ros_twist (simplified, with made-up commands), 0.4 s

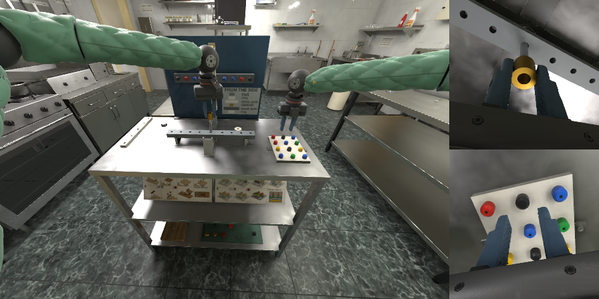R 787 -293 76, 0 0 -100, -3 -100 0, 32. L 771 69 153, 0 0 -100, -23 97 0, 25. Camera 150 -1 430, 80 1 -61, 1 -100 0

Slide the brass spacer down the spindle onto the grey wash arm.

right_twist: {linear: {x: 0.000, y: 0.001, z: 0.000}, angular: {x: 0.00, y: 0.00, z: 0.00}}
right_gripper: {position: 0.032}
left_twist: {linear: {x: 0.001, y: 0.001, z: -0.056}, angular: {x: -0.01, y: -0.01, z: 0.00}}
left_gripper: {position: 0.000}
